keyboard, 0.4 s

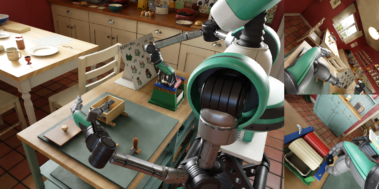R 166 588 1088, 0 100 1, 96 0 -27, 41, tips 15 19 124, 23 75 126, 6 75 125, -10 40 66, -21 39 59. L -138 416 621, 23 -8 97, 96 -12 -24, 96, tips 15 12 123, 21 -106 124, 4 -106 125, -13 -107 122, -28 -104 102. Base. Camera 738, 3 52 85, 100 -5 0

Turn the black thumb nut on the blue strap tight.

R> a1 r1 q23 l1
